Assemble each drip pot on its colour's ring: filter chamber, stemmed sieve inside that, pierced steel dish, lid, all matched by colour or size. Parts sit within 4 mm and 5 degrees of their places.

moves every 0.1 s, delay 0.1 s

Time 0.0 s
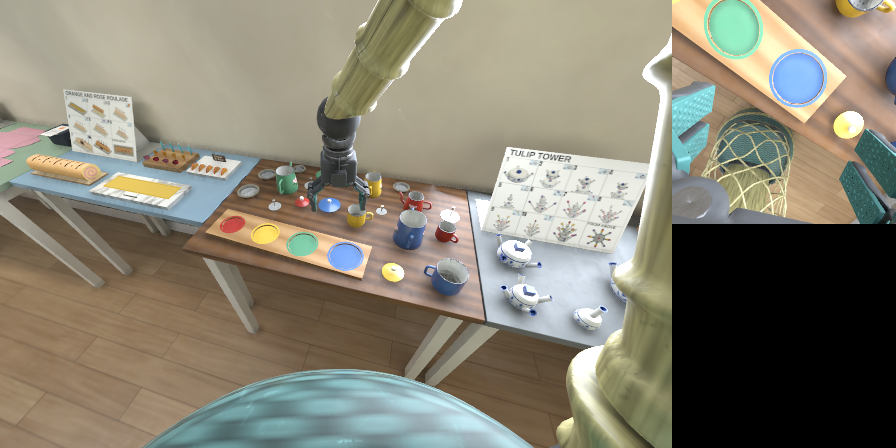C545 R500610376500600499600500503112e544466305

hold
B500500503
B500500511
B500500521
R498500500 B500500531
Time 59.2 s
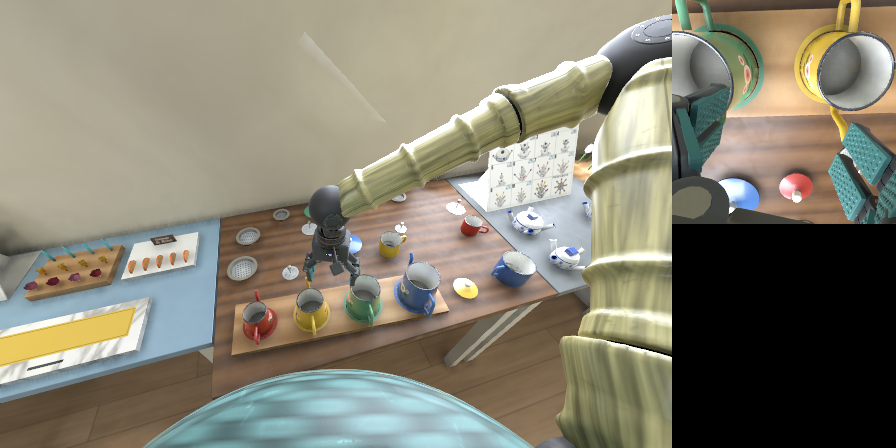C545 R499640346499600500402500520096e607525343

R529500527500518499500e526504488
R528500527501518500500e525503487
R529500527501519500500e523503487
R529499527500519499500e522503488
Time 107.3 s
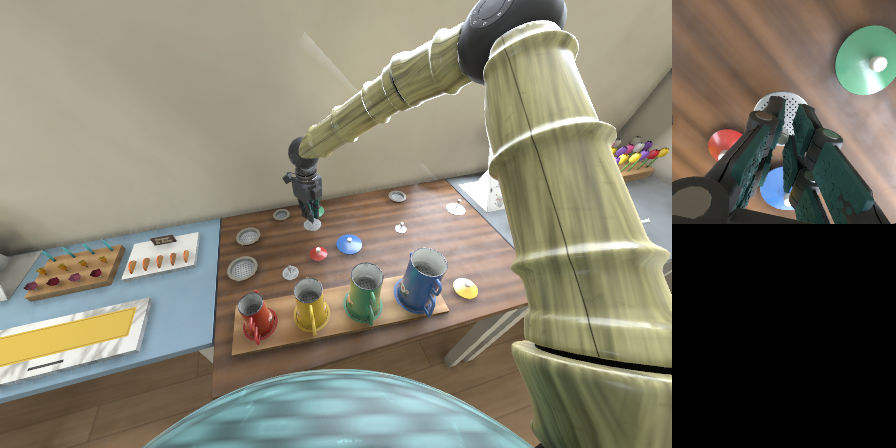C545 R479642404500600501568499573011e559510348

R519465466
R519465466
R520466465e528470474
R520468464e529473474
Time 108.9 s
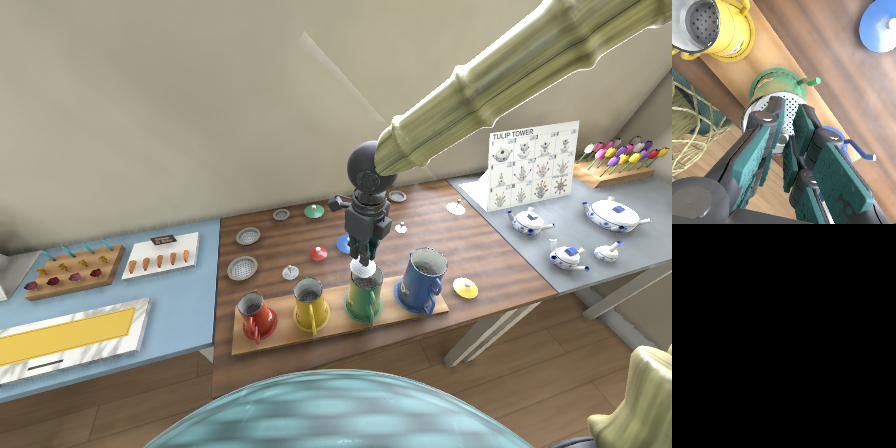C545 R515616339500600501568499573011e594474306

R501500498e501500500
hold
hold
hold
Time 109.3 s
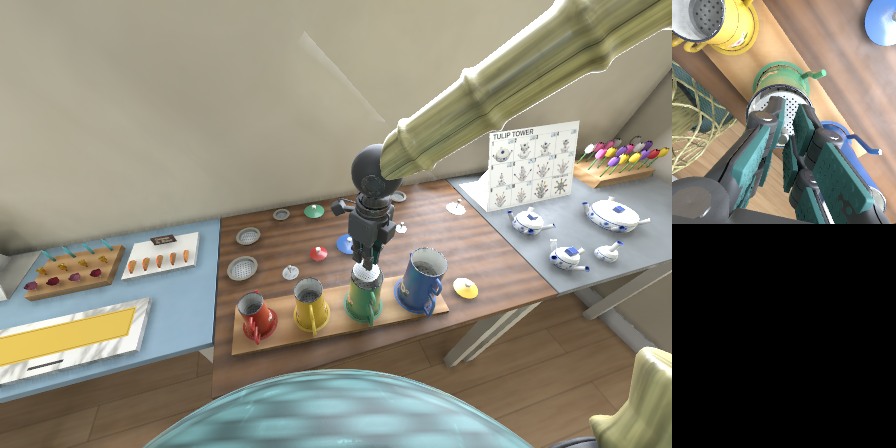C545 R516616338500600500568500573011e595474306

R501501499
R502503497
R502508497
R501513498
R500519499
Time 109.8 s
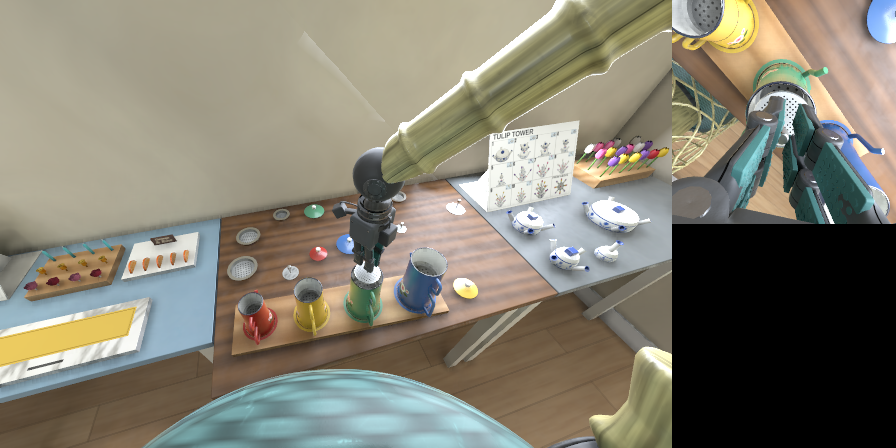C545 R517619338500600500568500573011e593474307

R500524500
R500526500
R500525500e482507517
R500520500
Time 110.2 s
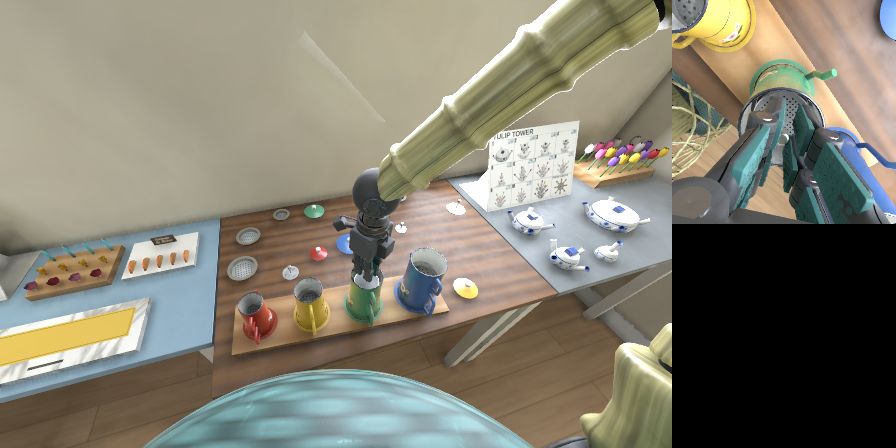C545 R517630337500600500568500573011e584477314

R500515500
R500509500
R499504499
hold
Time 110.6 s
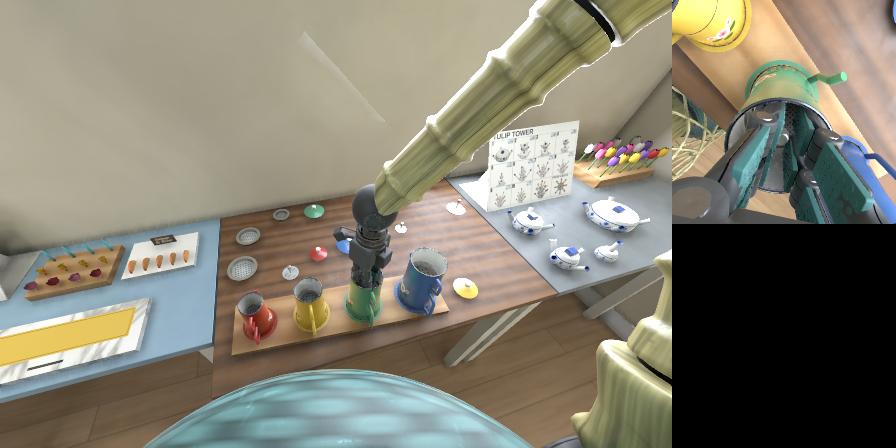C545 R517636337500600500568500573011e580478317

R500500500
hold
hold
R500500500500500500510
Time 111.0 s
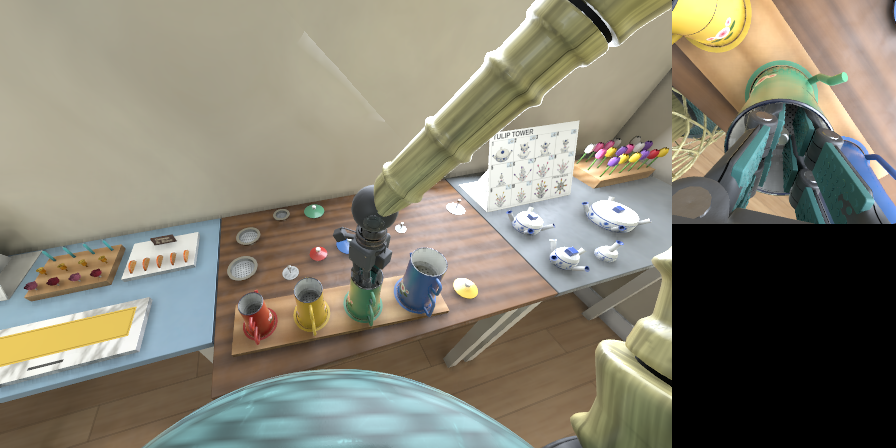C545 R517636337500600500568500573011e580478317

R500500500500500500504
hold
hold
hold
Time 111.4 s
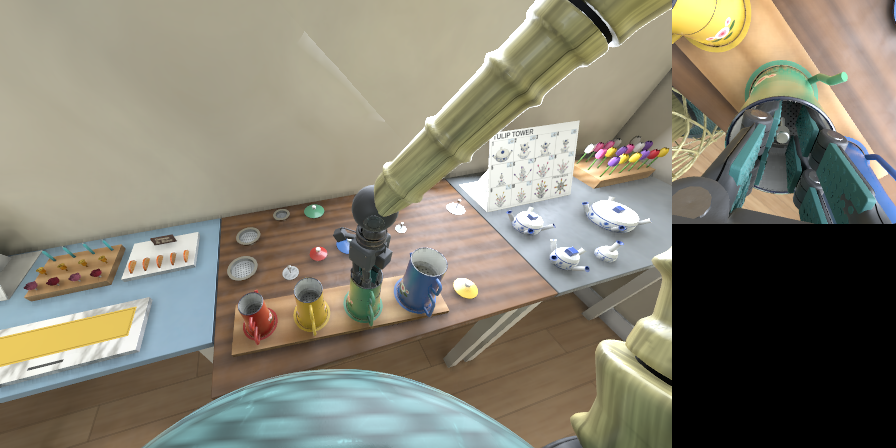C545 R517636337500600500568500573015e580478317

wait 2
R499497500
R499491500
R500481500
R501474500
